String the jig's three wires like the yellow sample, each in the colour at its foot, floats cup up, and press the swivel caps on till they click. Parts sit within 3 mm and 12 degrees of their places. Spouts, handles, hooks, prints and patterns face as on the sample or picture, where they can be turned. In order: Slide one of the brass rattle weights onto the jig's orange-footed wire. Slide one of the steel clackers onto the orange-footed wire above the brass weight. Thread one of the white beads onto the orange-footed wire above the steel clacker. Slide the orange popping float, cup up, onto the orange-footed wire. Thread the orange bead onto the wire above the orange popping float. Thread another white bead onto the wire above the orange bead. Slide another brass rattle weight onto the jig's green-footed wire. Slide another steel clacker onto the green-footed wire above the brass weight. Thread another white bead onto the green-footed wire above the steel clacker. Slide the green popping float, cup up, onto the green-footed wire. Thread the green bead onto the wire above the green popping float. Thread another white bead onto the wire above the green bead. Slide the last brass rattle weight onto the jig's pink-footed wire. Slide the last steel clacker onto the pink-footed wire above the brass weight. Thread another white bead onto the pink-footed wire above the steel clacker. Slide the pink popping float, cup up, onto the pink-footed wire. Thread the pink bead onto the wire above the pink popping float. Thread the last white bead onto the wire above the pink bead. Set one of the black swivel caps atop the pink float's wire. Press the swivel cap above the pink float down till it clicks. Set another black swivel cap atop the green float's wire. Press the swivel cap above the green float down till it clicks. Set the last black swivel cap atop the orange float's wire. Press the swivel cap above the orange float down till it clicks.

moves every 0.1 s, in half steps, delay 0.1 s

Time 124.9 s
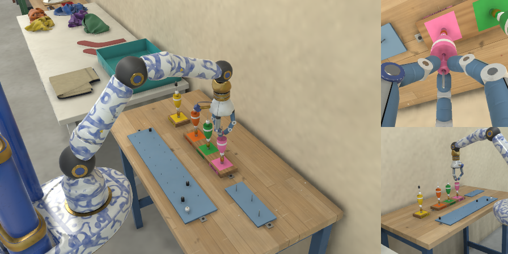C535 R516705529500600500540500592010t500486646i511506646m488506646e447620492

Rt500498500i501501500m499501500
Ri502501499m499501499
Rt500496499i503502499m497502499
Rt500494500i506503500m495503500
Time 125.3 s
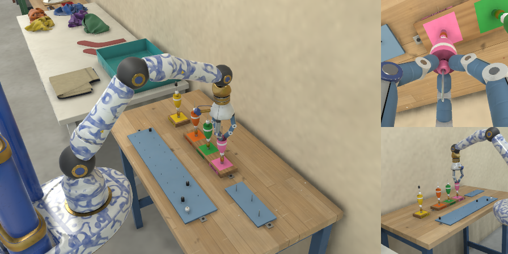C535 R516707529500600500540500592014t500484647i513507647m487507647e447620492

Rt500495500
Ri504502501m497502501
R497492492
R492482481i501501500m499501500
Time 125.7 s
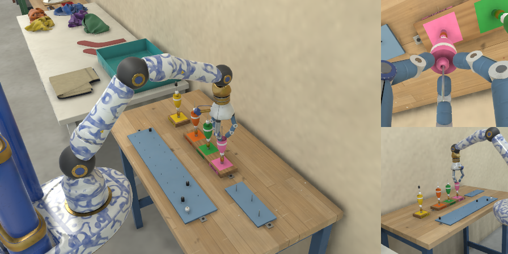C535 R516707529500600500540500592026t500478646i518510646m482510646e447620492

R481484459
R472492438
R464508423
R457524416
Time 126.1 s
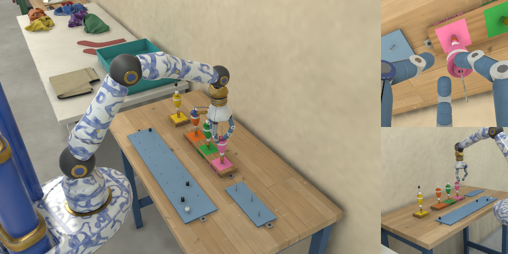C535 R512705521501600500540500592027t500478646i519511646m481511647e442615487

R453536415
R450544419
R450548423
R452550423
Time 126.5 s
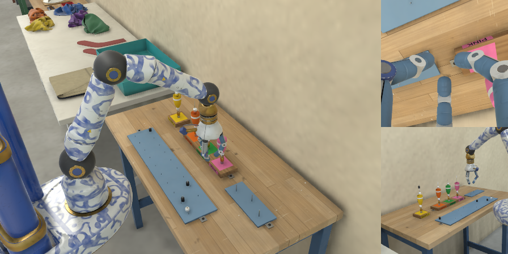C535 R502712503501600501540499592028t500478646i519511646m481511647e434609479

R452548421
R452548421
R452548421
R450550421
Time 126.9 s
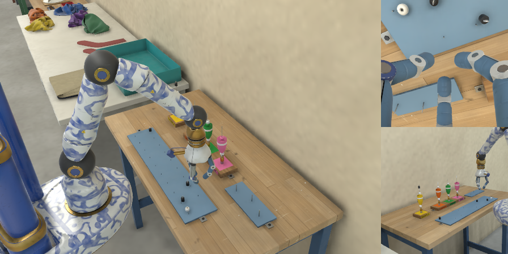C535 R491723486500600501540499592028t500478646i519511646m481511647e430607474

R458540434
R472528454
R483516474
hold
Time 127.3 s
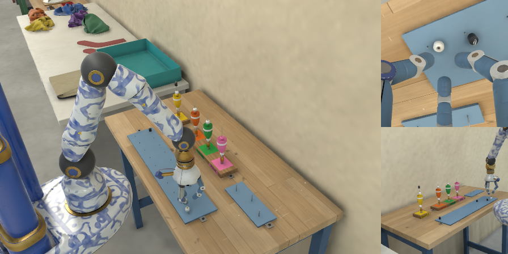C535 R482732472500600501540499592028t500478646i519511646m481511647e430607470

hold
hold
R500518500
R498538500t500502500i498499500m502499500
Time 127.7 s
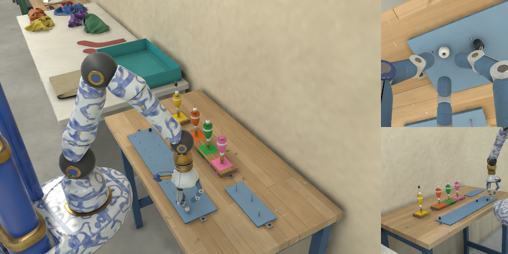C535 R481733471500600500540500592028t500478646i519511646m481511647e430607470

R498544500t500504500i496498500m504498500
R500536500t500504500i496498500m504498500
R500524500t500504500i496498500m504498500
R500512500t500504500i496498500m504498500
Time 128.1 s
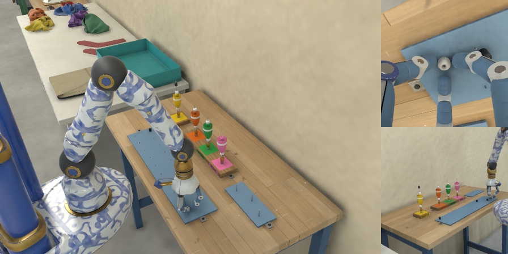C535 R481741471500600500540500592021t500481646i516509647m484509647e437610470

Rt500504500i496498500m504498500
Rt500504500i496498500m504497500
Rt500504500i496497500m504497500
Rt500502499i496498498m504498498
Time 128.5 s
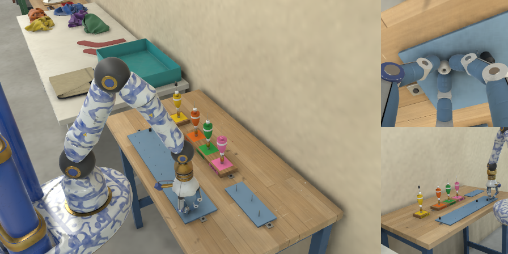C535 R481742471500600500540500592013t500486647i513507647m488507647e438610470

R500500500t500506496i491495494m509495494
R500486500t500510494i487492491m514492491
R500466502
R505442511i488493493m512493493
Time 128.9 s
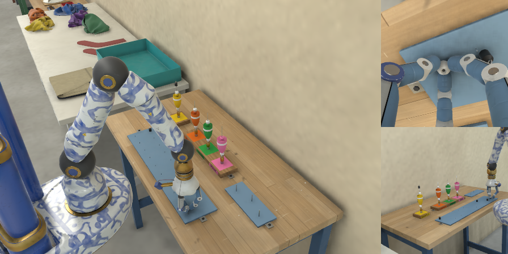C535 R481740471500600500540500592010t500486646i511506646m489506646e437610470

R513426522
R526420544
R536424561500498500500
R541428572500496502500
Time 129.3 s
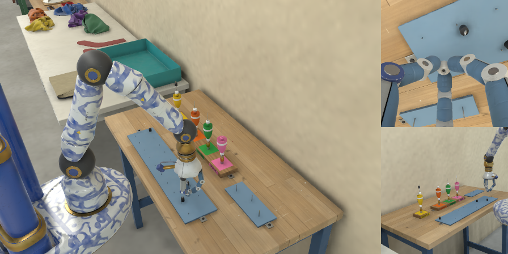C535 R485724477500600500540500592010t500486646i511506646m489506646e427606471

R544430577
R546432579500498500500
R546434579500496500500
R544434578502496500500
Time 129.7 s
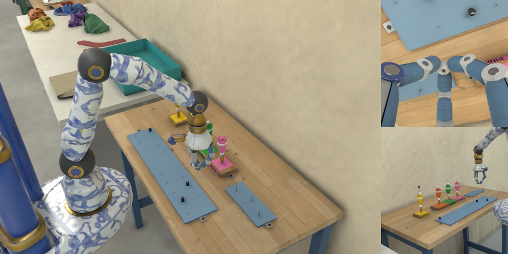C535 R493711492500600499538501593010t500486646i511506646m489506646e426605475

R546434579502496500500e528512514
R546436579
R548442579500496500500
R551452587
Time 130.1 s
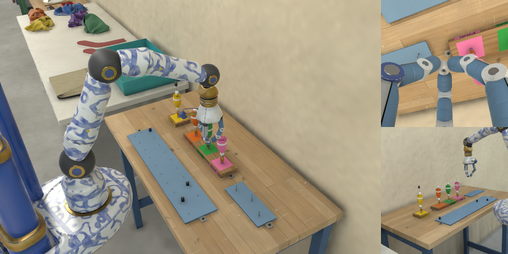C535 R505695510500600499535501594010t500486646i511506646m489506646e432608479

R551464587502498498500t500510495i489493494m511492493
R543480570
R530494550
R514500528
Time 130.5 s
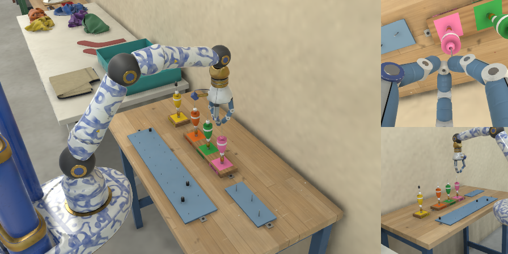C535 R514688527500600500534500594010t500486646i511506646m489506646e442615487

hold
hold
hold
R502514500
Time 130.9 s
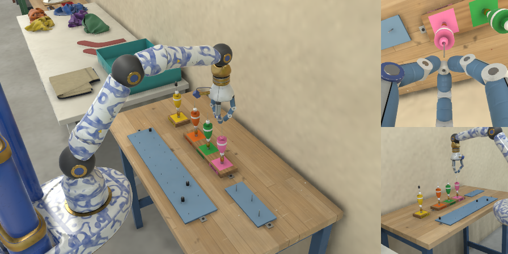C535 R515688529500600500534500594010t500486646i511506646m489506646e445617489

R504526501
R502528500
R500524500
R500522500
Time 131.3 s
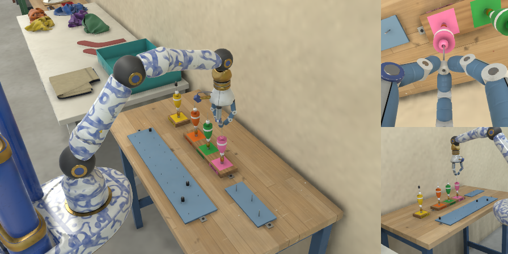C535 R516693529500600500534500594010t500486646i511506646m489506646e445618489

R500526500
R500538500
R500548500t500508496i492494495m508494495
R500542500t500503499i497498499m503498499
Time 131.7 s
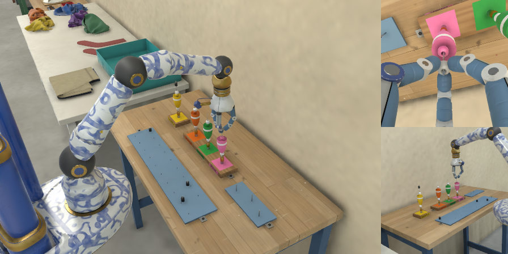C535 R516701529500600500534500594010t500486646i511506646m489506646e447619490

R500528500t500499500i500501500m499500500
R498514500t500499500i501501500m499501500
R500504500t500498500i502501500m499501500
Rt500498500m498501500
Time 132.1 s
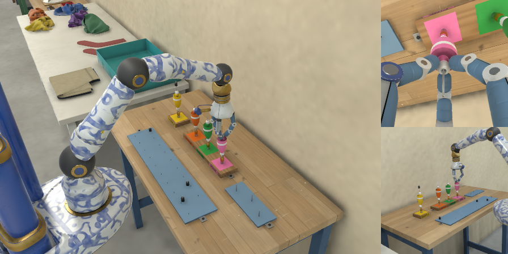C535 R516706529500600500534500594014t500484646i513507646m487507647e448620490

Rt500494500i505503500m495503500
Rt500495500i505503500m495503500
Rm496503500
R498498498
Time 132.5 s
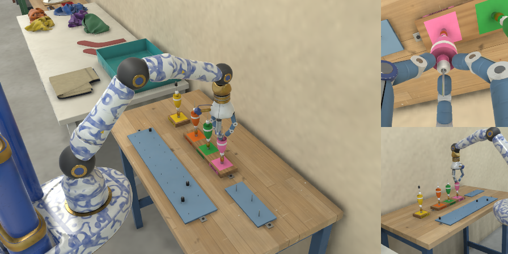C535 R516706529500600500534500594024t500479646i517510646m483510646e448620490

R497490490
R493482477i501501500m499500500
R484484455
R474496436500498500500i499500500m501499500
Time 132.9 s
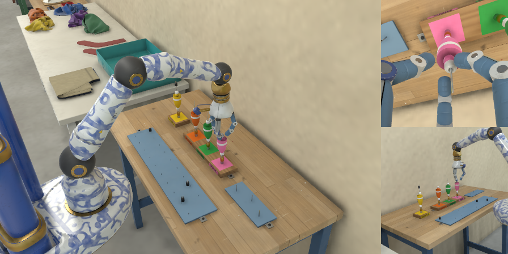C535 R515704526500600500534500594027t500479646i518511646m481511647e446618489

R461512426500490502500i500499500m501500500
R451528425500482502500
R444540432498474500500
R442546438498470500500
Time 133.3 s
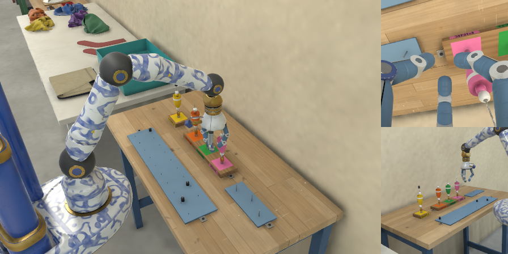C535 R507707512500600501527499596026t500479646i518510646m482511647e439612481

R441550442498466502500
R441552444500462502500
R439552443500462500500
R439550441500464500500
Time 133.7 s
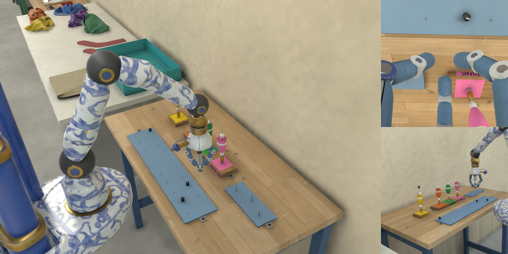C535 R492719498500600500498500600026t500479646i519510646m482511647e432608476

R441550442498466500500
R445548444498468502500
R453538455500472502500
R468526469500478500500
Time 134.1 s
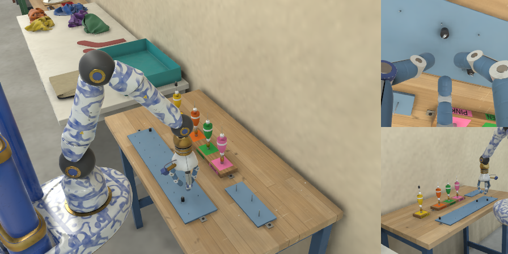C535 R480730485500600500473500596026t500479646i519510646m482511647e428606472

R484512486498486500500
R497504496
R500500500
hold
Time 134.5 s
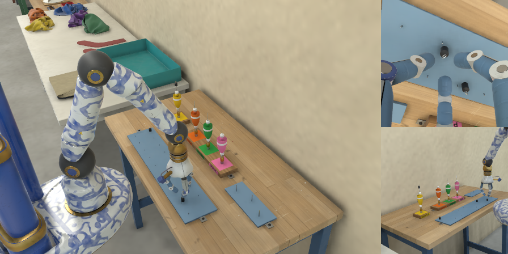C535 R477732483500600500465500593026t500479646i519510646m482511647e428606470

R500502500
R500518500
R498534500
R500540500
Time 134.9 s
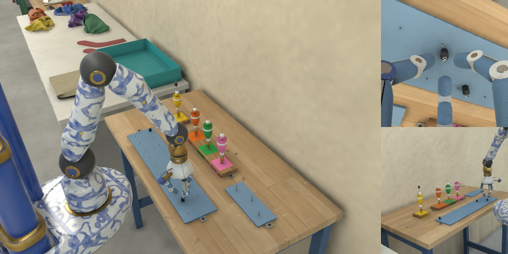C535 R477735483500600500465500594026t500479646i519510646m482511647e429606470

R500536498t500502500i498499500m502498500
R500524500t500504500i496498500m504497500
R500510500t500504500i496498500
Rt500505500i496498500m504497500
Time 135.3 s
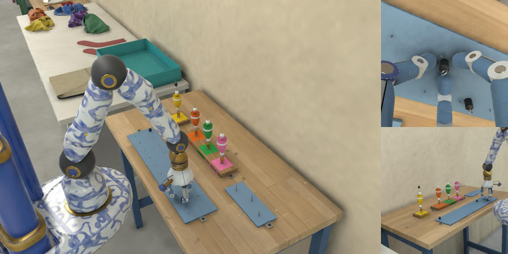C535 R477742482500600500465500594021t500481646i516509647m484509647e435609471

R500500500t500504500i496498500m504497500
Rt500504500i496498500m504498500
Rt500504500i496498500m505498500
R500496500t500505500i495498500m505498500
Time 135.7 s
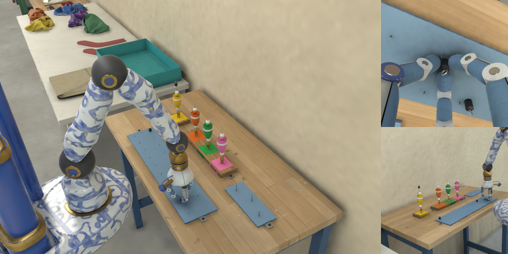C535 R477742482500600500465500594011t500486647i512507647m489506647e436609471

R500486500t500502499i497498498m503498498
R502470500500502500500t500505496i492495494m508495494
R505446507500510500500t500509494i487492491m513492491
R512428516500520500500t500510495i487493492
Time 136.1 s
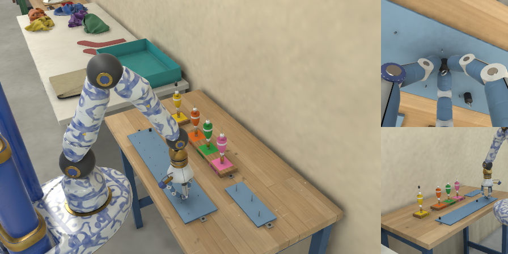C535 R477737483500600500466500594008t500487646i511506646m490506646e433608471

R526422532500526500500
R540422548502530500500
R547426557502534502500
R548430561500536502500
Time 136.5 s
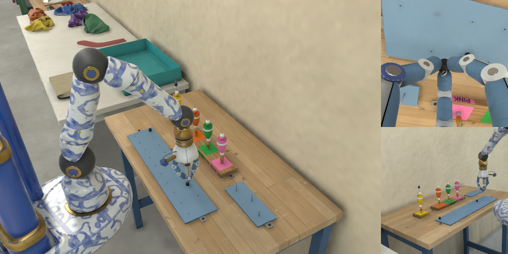C535 R482722489501600500483500599007t500488646i510506646m490506646e424604472

R550430563500538500500
R550432561500538500500
R550434561502538500500
R552434561502538500500
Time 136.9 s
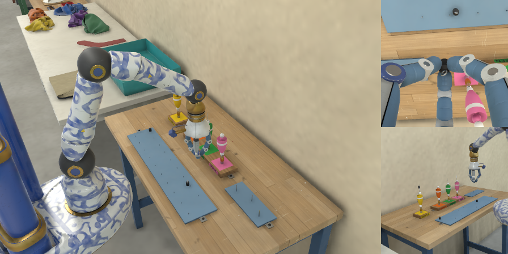C535 R494705504500600499514501599007t500488646i510506646m490506646e426605476

R554436564500538500500
R556440566500536500500
R559452570500534500500
R559464572500532498500
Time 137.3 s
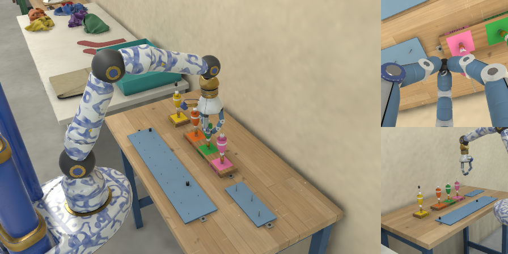C535 R506691517499600500541501591007t500488646i510506646m490506646e434609481

R550482561500530498500
R537496541502524498500
R519500521502514500500
hold
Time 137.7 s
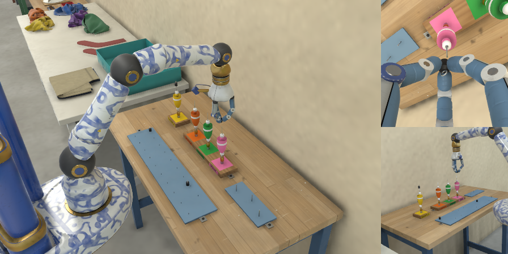C535 R515687529500600500558500582007t500488646i510506646m490506646e444617489

Ri489493493m512492492
R500500500500500498500
hold
hold
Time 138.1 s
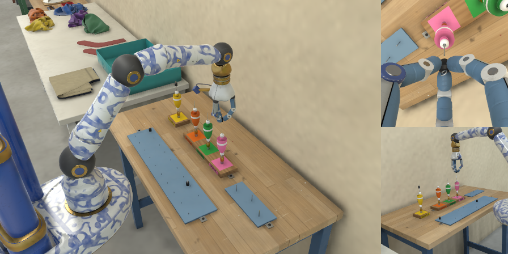C535 R515687529500600500559500581007t500487646i511506646m491505646e444617490

R502514498498500500500i489493494m511492493
R504528499496500501500
R502530500t500509496i490494495m510493494
R500522502
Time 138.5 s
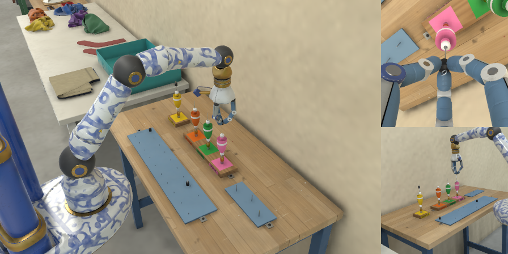C535 R516690529500600498559502581007t500487646i511506646m490505646e445618491

R500516500t500508496
R500514500t500506497i493496496m507495496
R500508500t500502499i497498499m502498499
Rt500499500i501500500m499500500
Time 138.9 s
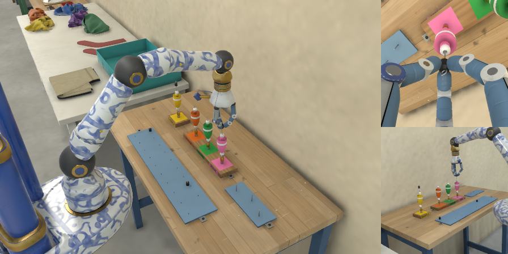C535 R516695529499600498559502581008t500487646i511506646m490505646e446619491

Rt500499500i501501500m499501500
Rt500498500i502501500m499501500
Rt500498500m498501500
hold
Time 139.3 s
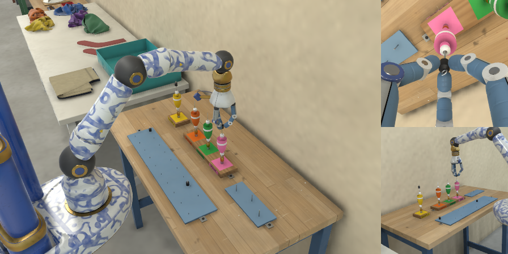C535 R516695529500600498559502581012t500485646i513507646m488507646e446619491

Ri501501500
R500500500t500498500i502502500m497502500
R500508500t500493500i507505500m492505500
R498518500502500500500t500487500i512507500m488507500
R498522500t500487500i512507500m488507500
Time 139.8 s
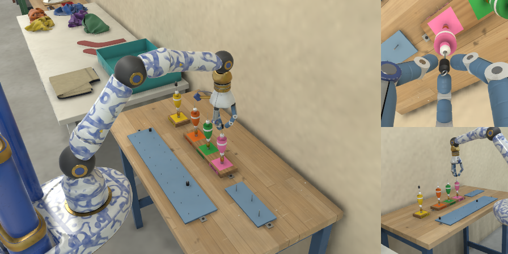C535 R516696529499600498559502581020t500481647i515509646m485509646e446619491

R498524500502500498500t500491500e503500490
R500526500502500498500
R500528498
R500530500m499501500
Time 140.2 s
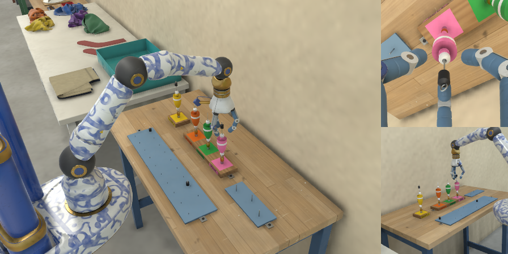C535 R516701529500600500559500581046t500468647i527515646m473515646e447619490

R500532500
R500532500
R500532500
R498534500
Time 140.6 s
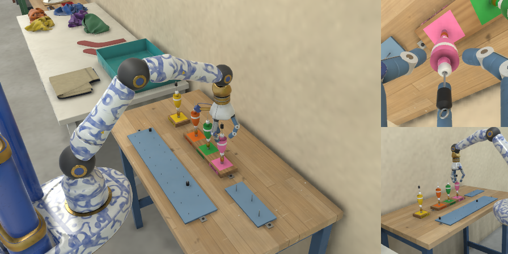C535 R516708529500600500559500581047t500468647i527516646m472516646e448621490

R500532500
R500526500
R500520500
R500518500
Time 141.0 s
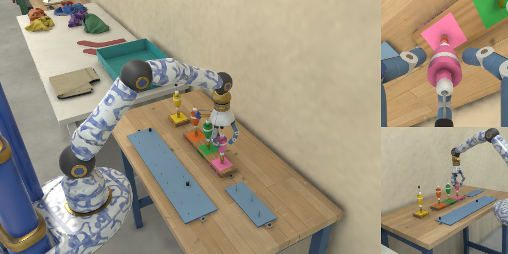C535 R516714529500600500559500581047t500468647i527516646m472516646e450622491

R500520500
R500526500
R500530500
R500530500
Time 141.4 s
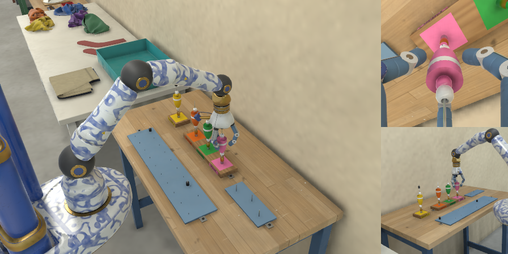C535 R516716529501600500559499581047t500468647i527516646m472516646e451623491

R500528500
R500516500
R500502500
R500484500
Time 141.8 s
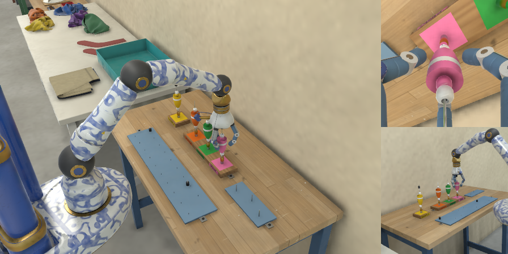C535 R516716529501600500559499581047t500468647i527516646m472516646e450622491

R498464500
R500450500
R500446500t500503500i498499500m502499500
R500452500t500508500i493496500m507496500
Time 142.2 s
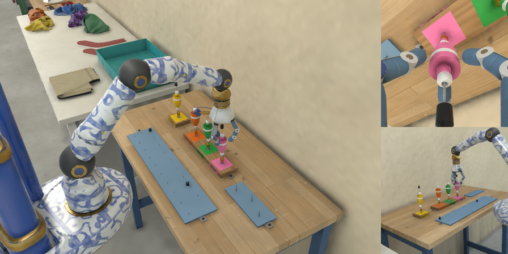C535 R516710529500600500559500581047t500468647i527516646m472516646e449621490

R500460500t500512500i490494500m510494500
R500468500t500511500i490494500m510494500
R500476500t500503499i496498499m504498499
R500482500t500501500i499499500m501499500
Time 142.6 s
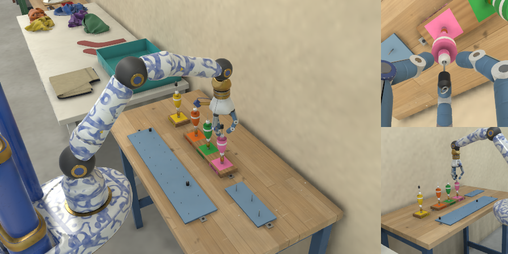C535 R516701529500600500559500581030t500478647i520512647m479512647e447619490

R500486500t500501500i498499500m501499500
R500488500t500505499i494497498m506497498
R500490500t500504500i497498500m503498500
R500494500t500504500i497498500m503498500
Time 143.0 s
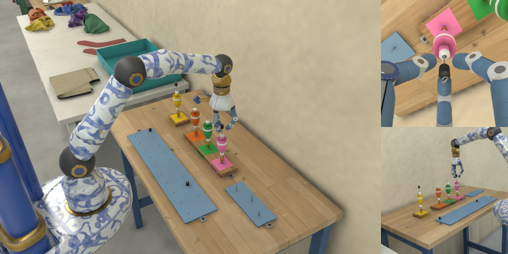C535 R516698529500600500559500581023t500481646i517510646m483510646e446619490

R500496500t500503501i498499501m502499501
R500496500t500504501i497498501m503498501
Rt500504500i496498500m504498500
Rt500505500i496497500m504498500
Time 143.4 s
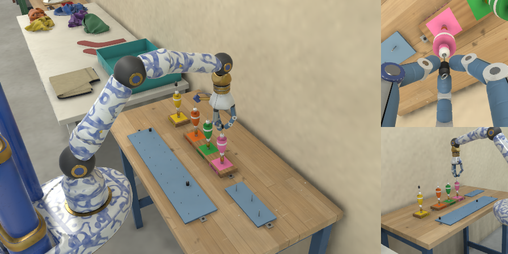C535 R516696529500600500559500581012t500486647i512507647m487507647e446618490

Rt500502499i499499499m501499499
Rt500505497i495497497m505497497
R500500500t500508496i491495495m509495495
Rt500509495i490494494m510494494
R500496500t500507497i492496496m508495496
R500494500t500505498i494496497m506496497
R500492500t500504498i495497497m505496497
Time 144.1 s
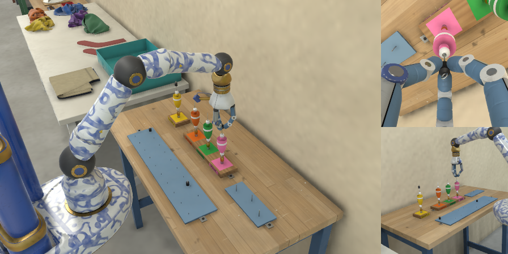C535 R516696529500600500559500581008t500489647i510506646m489507646e446618490

R500488500i496497498m504497498
Rt500504498i496498498
Ri497498498m503498498
Rt500504498
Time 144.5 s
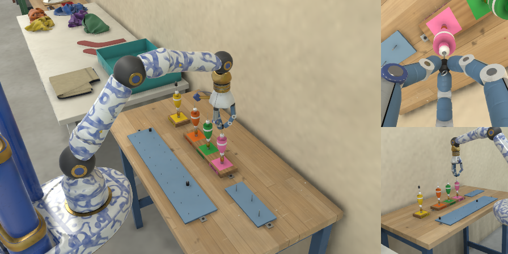C535 R516695529500600500559500581009t500487647i511506647m489507647e446618490

hold
Rt500503499i498498499m502498499
R500496500t500501500i499499500m501499500
R500490500t500499500i501500500m499500500
R498478500t500499500i501501500m499501500
R496468497t500498500i502501500m498501500
R482462485500498500500t500494500i505503500m495503500
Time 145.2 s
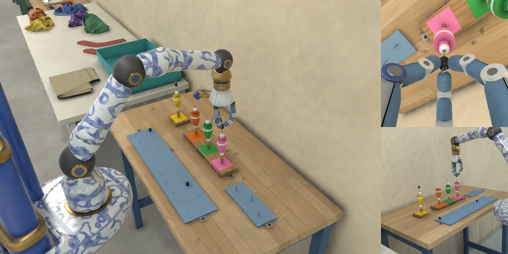C535 R516693529500600500559500581011t500486648i512507647m488507647e445618489

R463464473500496500500t500493499i506504500m494504500
R443494460500492500500m496503500
R436532453500488502500
R441562456500484502500
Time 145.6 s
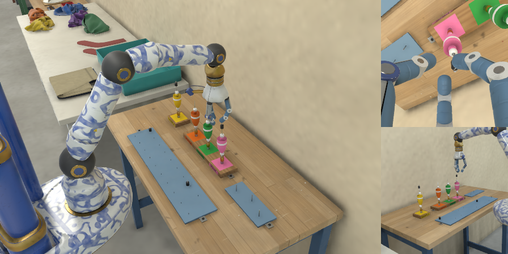C535 R508687524501600500556499583024t500480647i517510647m483510647e437612485

R449576461500482500500
R452584463498480500500
R454584466498480502500
R456584466500482502500
